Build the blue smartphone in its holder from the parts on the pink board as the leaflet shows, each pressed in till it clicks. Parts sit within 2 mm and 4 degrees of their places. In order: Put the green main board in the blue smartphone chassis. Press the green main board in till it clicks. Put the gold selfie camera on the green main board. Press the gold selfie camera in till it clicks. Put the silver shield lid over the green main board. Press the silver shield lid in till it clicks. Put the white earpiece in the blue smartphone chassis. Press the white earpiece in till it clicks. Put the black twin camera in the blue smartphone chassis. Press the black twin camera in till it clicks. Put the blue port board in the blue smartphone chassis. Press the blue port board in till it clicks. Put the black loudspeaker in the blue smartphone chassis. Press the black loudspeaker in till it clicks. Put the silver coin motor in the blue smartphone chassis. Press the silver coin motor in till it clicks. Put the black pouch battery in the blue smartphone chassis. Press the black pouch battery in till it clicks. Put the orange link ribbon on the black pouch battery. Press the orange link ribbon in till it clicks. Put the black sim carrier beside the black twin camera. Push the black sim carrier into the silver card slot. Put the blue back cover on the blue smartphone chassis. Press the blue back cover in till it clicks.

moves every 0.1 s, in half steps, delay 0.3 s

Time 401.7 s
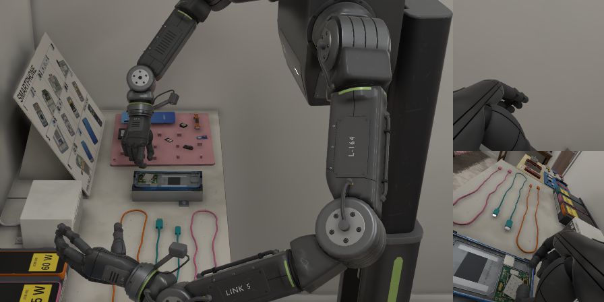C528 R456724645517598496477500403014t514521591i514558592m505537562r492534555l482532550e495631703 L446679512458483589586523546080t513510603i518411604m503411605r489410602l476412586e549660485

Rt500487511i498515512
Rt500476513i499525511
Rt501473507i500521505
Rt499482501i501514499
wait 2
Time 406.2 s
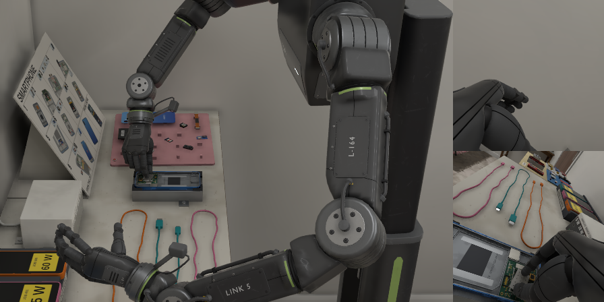C528 R456729645517598496477500403004t513527605i513551606m506537562r492534556l482533550e494634702 L446679512458483589586523546080t513510603i518411604m503411605r489410602l476412586e549660485

R502502500
hold
hold
R502502500
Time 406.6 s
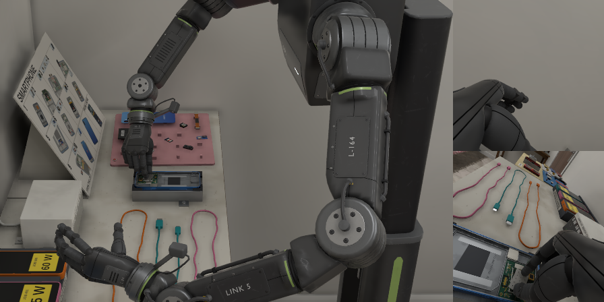C528 R456729645516598494475498403004t513527605i513551606m506537562r492534556l482533550e495635702 L446679512458483589586523546080t513510603i518411604m503411605r489410602l476412586e549660485

hold
Ri499501500
hold
hold
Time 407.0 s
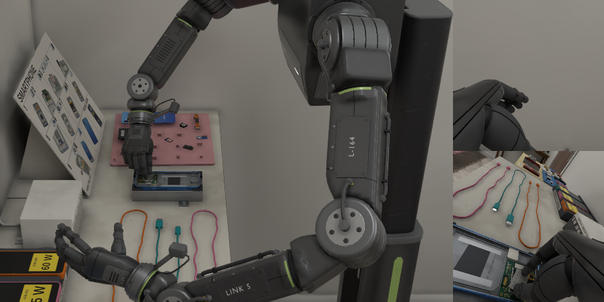C528 R456729645516598493475498403004t513527605i513551606m506537562r492534556l482533550e495635702 L446679512458483589586523546080t513510603i518411604m503411605r489410602l476412586e549660485

R500502500500494500500i499502500
R500502500500486500500
R502502500500480500500t499501500
R502502500500478500500i499502500
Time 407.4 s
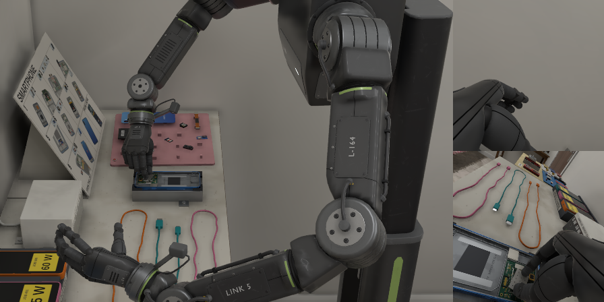C528 R456729645516598494476498403004t513527605i513551605m506537563r492534556l482533550e495635702 L446679512458483589586523546080t513510603i518411604m503411605r489410602l476412586e549660485

R502502500500476500500
R502502500500476500500e481502483
R502500498500476500500t499500499
R502500500500478500500
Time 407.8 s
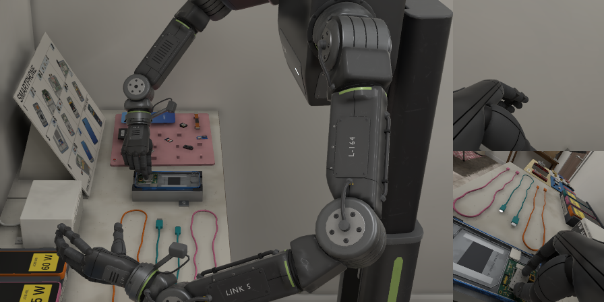C528 R456729645517598495489497401004t513528605i513552605m506537563r492534556l482533550e494636700 L446679512458483589586523546080t513510603i518411604m503411605r489410602l476412586e549660485

R502500498500484500500
R502500500500490500500
Rt500504499i500497499m500500498r500500499l500500499
Rm500500497r500500498l500500498
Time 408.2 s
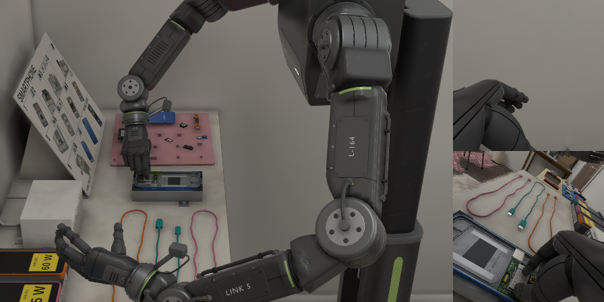C528 R456729645517598497499497400004t512527604i513552605m506537563r492534556l482533550e491636698 L445679512458483589586522546080t513510603i518411604m503411605r489410602l476412586e549660485

Rr500500497
Rm500500497l501500498
R502498500i500499500r500500498
R502492498r500501498l500501498
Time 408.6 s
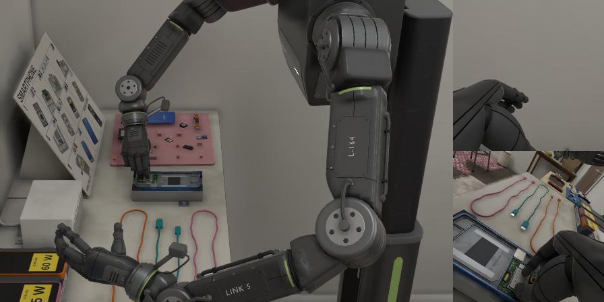C528 R456729645517598497501497400002t512528604i513549604m506537560r492534554l482533548e491637698 L446679512458483589586523546080t513510603i518411604m503411605r489410602l476412586e549659485

R502488500502500504500
R502484500502500508500m500500499
R502484502505500512500t500498501i499503501m499500504r500499504l500499504
R502484502505500514500t500497501
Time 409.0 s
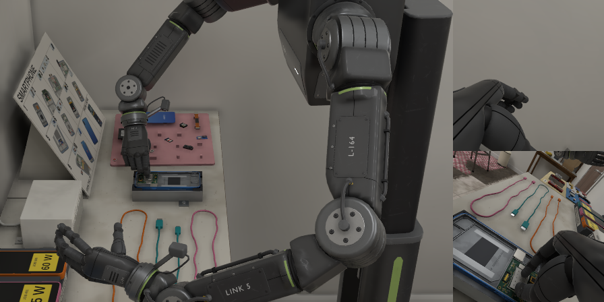C528 R456729645517598498501497400001t512529603i513548604m506537558r492534551l482534546e491636698 L445679512458483589586523546080t513510603i518411604m503411605r489410602l476412586e549659485

R500488502503500512500m500499503l501499503
Rm500500501
R500496500500500504500m500500501
hold
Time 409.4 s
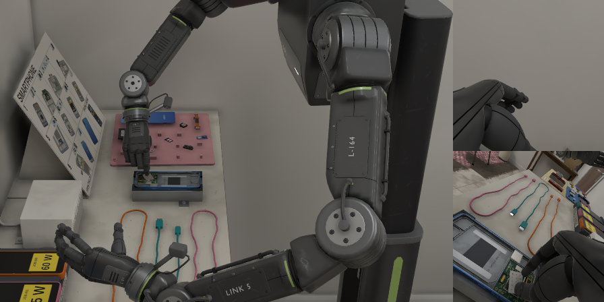C528 R456726645510600500501500400003t512528604i513551605m505536562r492533555l482533550e492633701 L446679512458483589586523546080t513510603i518411604m503411605r489410602l476412586e549659485

hold
hold
R504502500498488500500
R504504498496474500500t501504499i501496499m500500499r500500499l500500499
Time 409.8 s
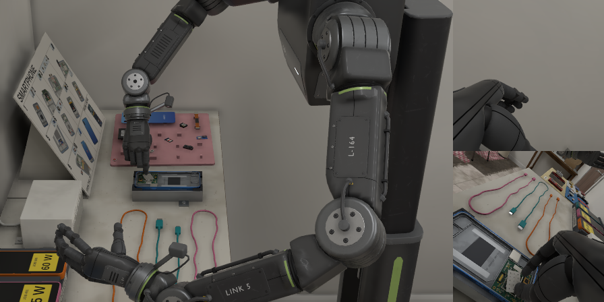C528 R456726645509600500501500400003t512528604i513551605m505536562r492533555l483533550e493633701 L445679512458483589586523546080t513510603i518411604m503411605r489410602l476412586e549659485

R506506498496464498500t500501500i500498500m500501500r500500501l499500500
R506508498496462498500t500502500i500498500m500500499r500501500l500501500
R504506498498472500500t500502499i500498499m500500498r500501499l500501499
R504506498t501500500i500499500m500499500r499500500l501500500
R504506500t500502499i500497499m500500499r500500499l500500499
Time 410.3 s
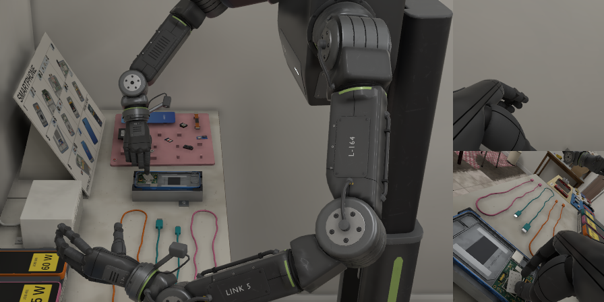C528 R456727645509600500514498401001t513529604i513549605m505537562r492533555l482533550e491635699 L446679512458483589586523546080t513510603i518411604m503411605r489410602l476412586e549659485

Rm500500498r500500498l500500498
R502504502t500498501i500502501m500500501r500500501l500500501
Rt500500501i500500501r500500501l500500501
Rt500501500i500499500m500500499r500500499l501500500
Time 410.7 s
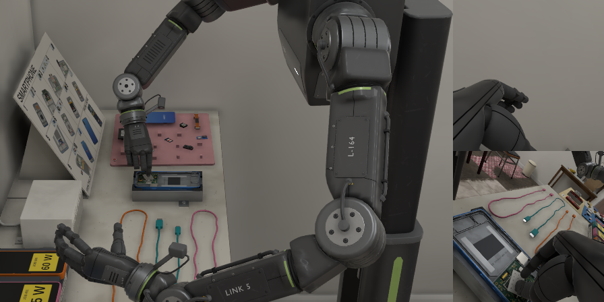C528 R456728645509600500524498403000t513531603i514546604m505537561r492534554l482533549e490636697 L446679512458483589586523546080t513510603i518411604m503411605r489410602l476412586e549659485

R502500500t500499500i500502500m500500501r500500501l500500501
Rt500498501
Rt500498501
hold
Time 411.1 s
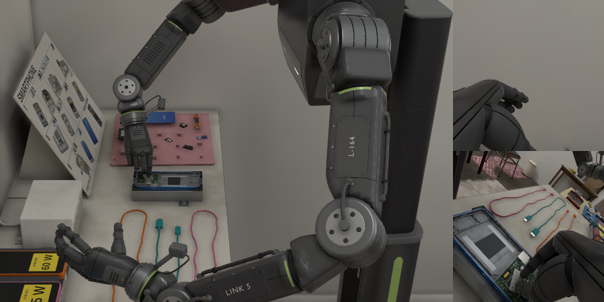C528 R456728645509600500524498403000t513531604i514546605m505536561r492534554l482533549e490636697 L445679512458483589586523546080t513510603i518411604m503411605r489410602l476412586e549659485

hold
R502500500502500500500
R502502500504500500500
R502504500
R502504500
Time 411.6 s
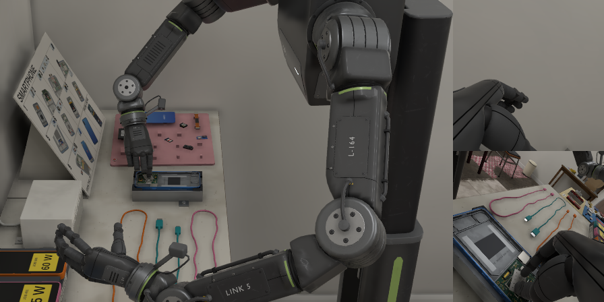C528 R456729645509600500524498403001t513529605i514549605m505536563r492534556l482533550e490636697 L446679512458483589586523546080t513510603i518411604m503411605r489410602l476412586e549659485

hold
R502502500
hold
Ri499500500
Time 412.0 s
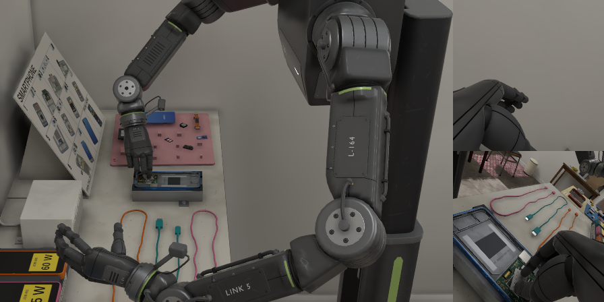C528 R456729645509600502524499403001t513529605i514549605m505536563r492534556l482533550e490637696 L446679512458483589586523546080t513510603i518411604m503411605r489410602l476412586e549659485

hold
hold
R502502502500508500500
R500502504500514500500
R500502504500520500500i500501501
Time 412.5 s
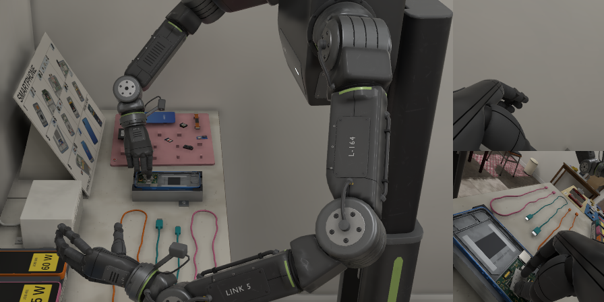C528 R456729645509600502524500403001t513529605i513549605m505536563r492534556l482533550e490637696 L446679512458483589586523546080t513510603i518411604m503411605r489410602l476412586e549659485

R500502504500522500500
R502502504500524502500
R500502506500524502500i499501500
R500502506500524502500
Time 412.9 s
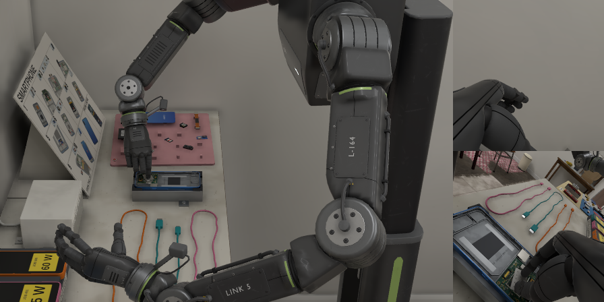C528 R456729645509600501513500401001t513529604i513549606m505536563r492534556l482533550e491636698 L446679512458483589586523546080t513510603i518411604m503411605r489410602l476412586e549659485

R500504506500522500500e506494508
R500504504500522500500t499499500
R500502506500522500500
R498502504500516500500
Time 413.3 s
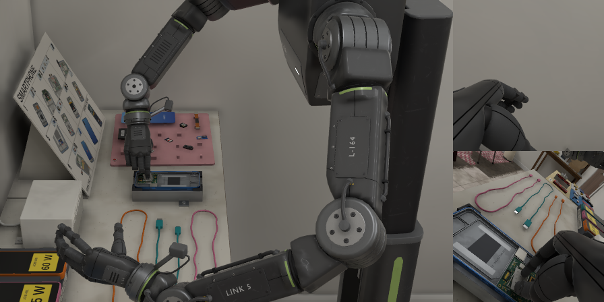C528 R456729645509600500500500400001t513530604i513550606m505536563r492534556l482533550e493636700 L446679512458483589586523546080t513510603i518411604m503411605r489410602l476412586e549659485

hold
Rt500499500
R500502504500502502500
hold
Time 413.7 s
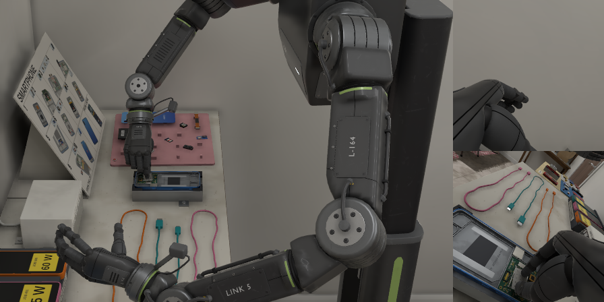C528 R456729646509600499492499400001t512529604i513550606m505536563r492534556l482533550e494635701 L446679512458483589586523546080t513510603i518411604m503411605r489410602l476412586e548659485

hold
Ri500500499
R500502502i500499499
hold
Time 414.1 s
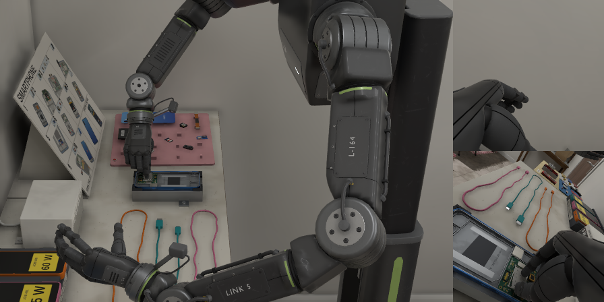C528 R456729646509600499492499400002t512529604i513550606m505536563r492534556l482533550e494635701 L446679512458483589586523546080t513510603i518411604m503411605r489410602l476412586e548659485

R502502500t501501500
Rt501504499i501496499m500500498r500500498l500500499
Rm500500497l500500498
R502500502r500500497
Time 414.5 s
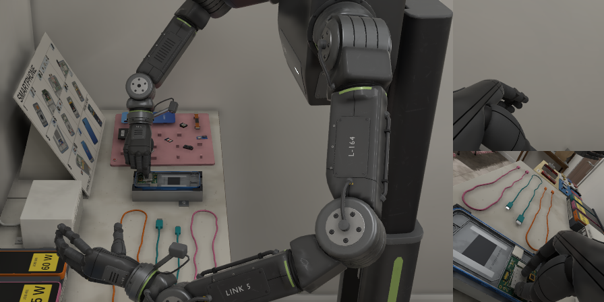C528 R456729646509600499492499400001t513529604i513550605m505536563r492534556l482533550e494635701 L446679512458483589586523546080t513510603i518411604m503411605r489410602l476412586e549659485

Rm500500497l501500498
R502498502r500500498l501500498
Rm500500498r500501498
R502496500
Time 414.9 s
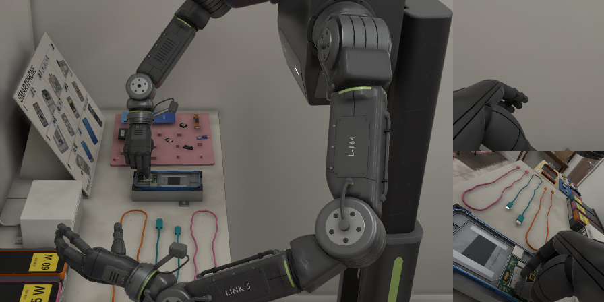C528 R456729646509600499492499400000t513530604i514548604m505537559r492534552l482533548e494635701 L446679512458483589586523546080t513510603i518411604m503411605r489410602l476412586e549659485

hold
R502496500t499497501i499503501m500500502r500500502l500500502
hold
hold
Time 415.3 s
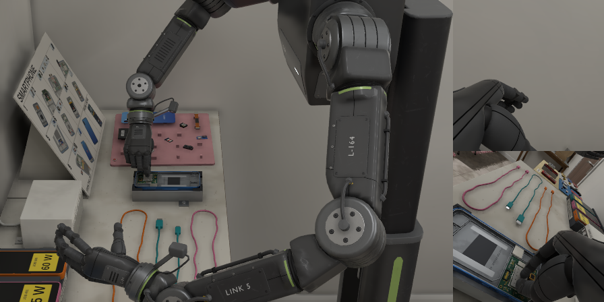C528 R456729646509600499492499400000t513532603i514547604m505537558r492535551l482533547e494634702 L446679512458483589586523546080t513510603i518411604m503411605r489410602l476412586e549659485

Rm500500502r500500502l500500502
R502498500t500499500
Rm500500502
Rm500500502r500499501
hold
R502498498496500500500
R502498496492500500500
R502498496492500500500
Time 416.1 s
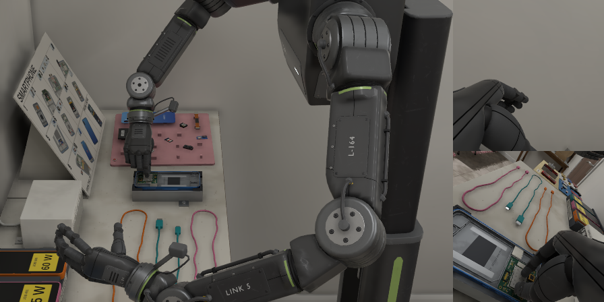C528 R456729646509600499492499400001t512529604i513549605m505536562r492534555l482533550e494634702 L446679512458483589586523546080t513510603i518411604m503411605r489410602l476412586e549659485

hold
R502502500
R502502500
R502504500
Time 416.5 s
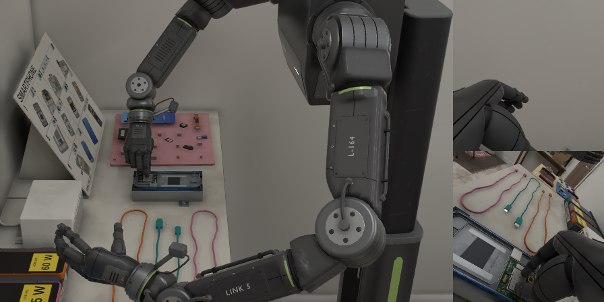C528 R456728645509600495492496400001t512529604i513549605m505536563r492534555l482533550e495635702 L446679512458483589586523546080t513510603i518411604m503411605r489410602l476412586e549659485

hold
R502502500
hold
R502502500
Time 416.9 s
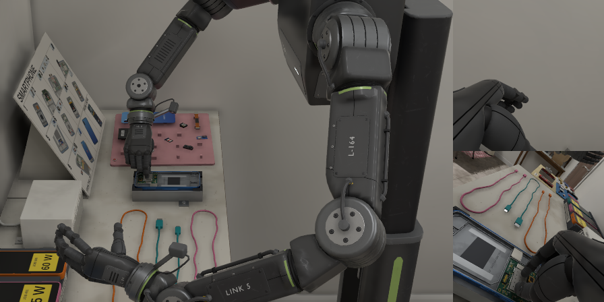C528 R456729645508600495492496400001t512529604i513549605m505536563r492534555l482533550e495636702 L446679512458483589586523546080t513510603i518411604m503411605r489410602l476412586e549659485

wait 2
R502502500500502500500
R502502500500506500500
hold
R502502500498508500500i500501501
Rt501501501
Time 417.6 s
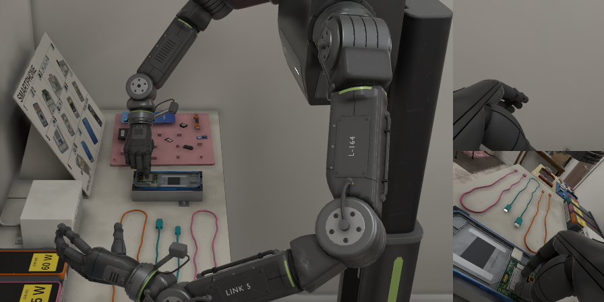C528 R456729645508600495490496401001t512529604i513549605m505536563r492534555l482533550e495636702 L446679512458483589586523546080t513510603i518411604m503411605r489410602l476412586e549659485

hold
hold
hold
hold
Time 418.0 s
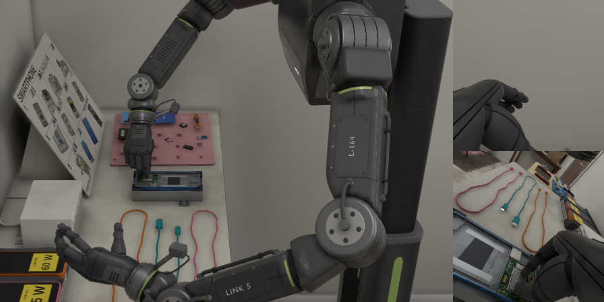C528 R456729645508599494487495401001t513529605i513549606m505536563r492534555l482533550e496636702 L446679512458483589586523546080t513510603i518411604m503411605r489410602l476412586e548659485

R504504500
R504506500t500500499i499501500
R504508500
hold
R504508500
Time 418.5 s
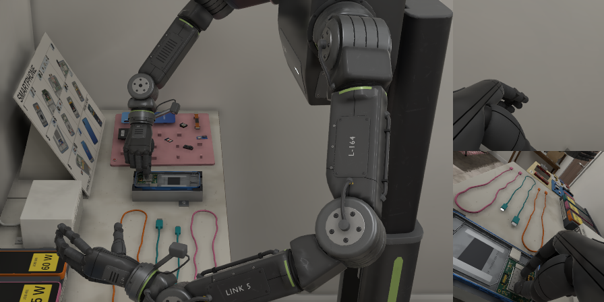C528 R456729645508599494487495401001t513529605i513549606m505536563r492534555l482533550e496636702 L446679512458483589586523546080t513510603i518411604m503411605r489410602l476412586e548659485

hold
hold
R502510500
R502512500
R502514500i500501499
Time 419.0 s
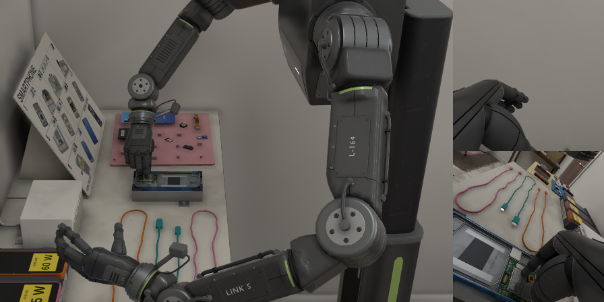C528 R456729645508599494487495401001t513529604i513549606m505537563r492534555l482533550e496636702 L446679512458483589586523546080t513510603i518411604m503411605r489410602l476412586e548659485

R504516500t500501500
hold
hold
hold
R502506500i500499500
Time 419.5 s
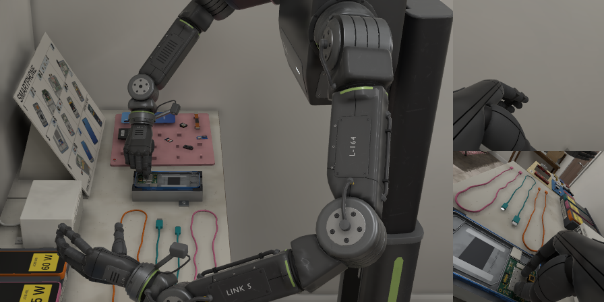C528 R456729645508600494487495401002t513529604i513550604m505537563r492534555l482533550e496636702 L446679512458483589586523546080t513510603i518411604m503411605r489410602l476412586e548659485

R504496500t500502500
R504488500i500499501
R504480500
R502472500500500500500t500500501i500500501
R504470500t500499500
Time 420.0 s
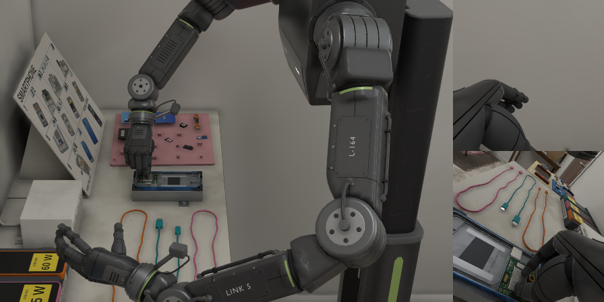C528 R456729645508599494487495401001t513530604i513549605m505537563r492534555l482533550e496636702 L445679512457483589586522546080t513510603i518411604m503411605r489410602l476412586e548660485

R502478500
hold
hold
R502498500
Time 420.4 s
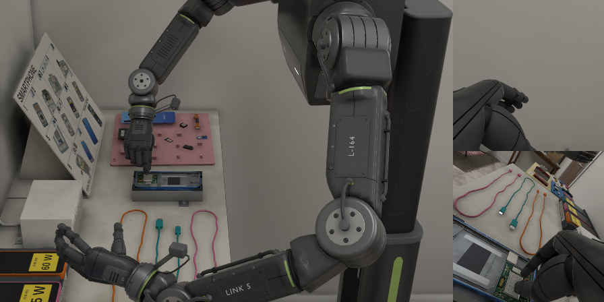C528 R456725645508600495487496401001t513529604i513549606m505537563r492534555l482533550e497633704 L446679512458483589586523546080t513510603i518411604m503411605r489410602l476412586e549659485

hold
hold
Rt500499501i500502500
Rt499490502i499511501
Rt500477502i499520502
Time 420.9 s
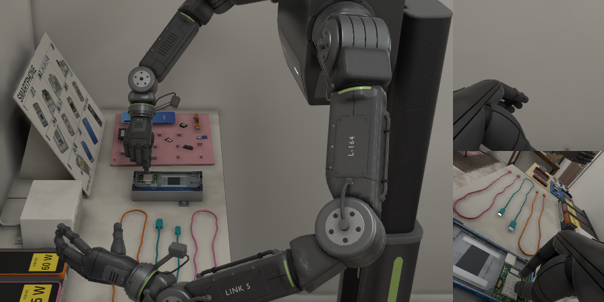C528 R456724645508599494487495401001t513529604i513549606m505537563r492534555l482533550e497633704 L446679512458483589586523546080t513510603i518411604m503411605r489410602l476412586e549659485

Rt501473501i499533499
Rt501473498i500522499
Rt500481497i501516497
Rt500489497i501508498
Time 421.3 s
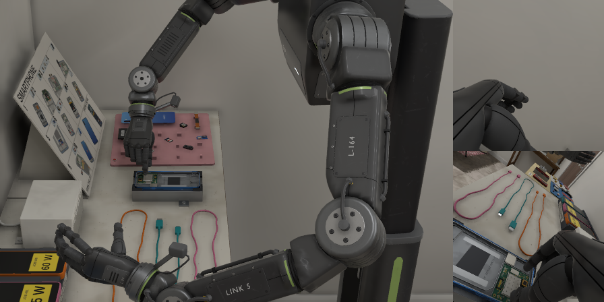C528 R456724645508599494487495401040t513505607i512577607m505537563r492534555l482533550e497633704 L445679512458483589586523546080t513510603i518411604m503411605r489410602l476412586e549659485

hold
Ri500503499
hold
hold
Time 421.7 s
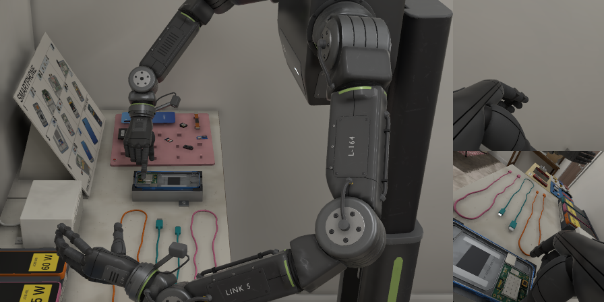C528 R456724645508599494487495401059t513491604i513587604m505537563r492534555l482533550e497633704 L446679512458483589586523546080t513510603i518411604m503411605r489410602l476412586e549659485

hold
R502486500e494488502
R502472500
R500456500
R502448500
R502444500
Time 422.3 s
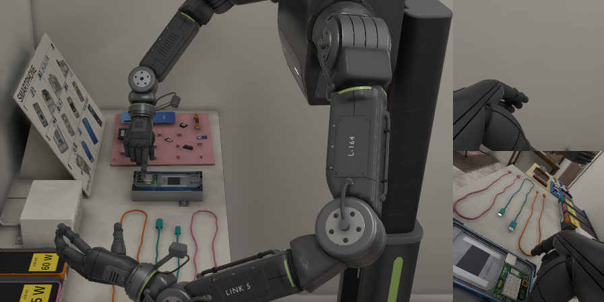C528 R456724645508599494487495401060t513490603i513589604m505537563r492534555l482533550e496631705 L446679512458483589586523546080t513510603i518411604m503411605r489410602l476412586e549660485

R502448500
R500462500
hold
R502492500
